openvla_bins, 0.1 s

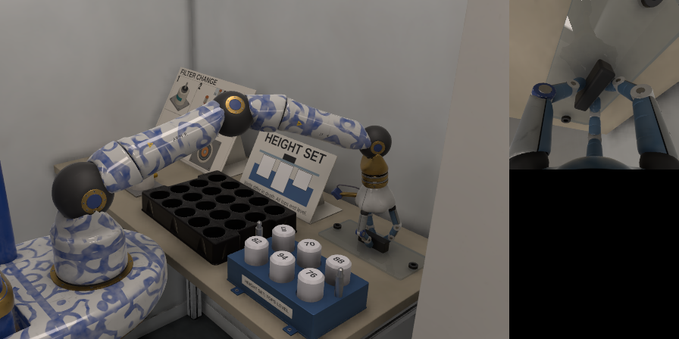R 292 167 1282, 10 91 41, 77 -33 54, 26, tips 0 -22 146, 17 12 145, -17 12 145. Base. Camera 673, 2 -92 -39

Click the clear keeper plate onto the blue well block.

128 128 128 128 128 128 6 128 129 127 126 127 127 129 127 127 128 128 128
